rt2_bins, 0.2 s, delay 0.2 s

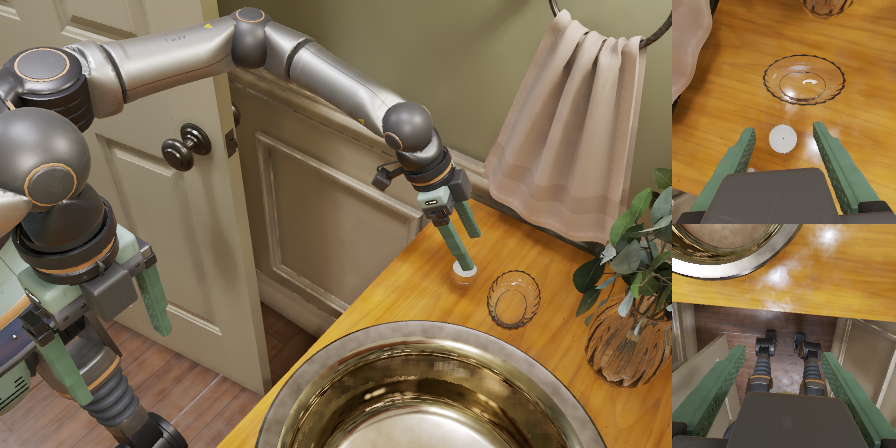R 408 51 297, 0 0 -100, 0 -100 0, 80. L 521 556 88, 47 17 -87, 35 -94 0, 60. Camera 756 -77 779, -44 56 -71, 79 61 0

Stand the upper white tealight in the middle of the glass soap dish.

0 128 128 128 128 128 128 0 129 128 128 128 128 128 64
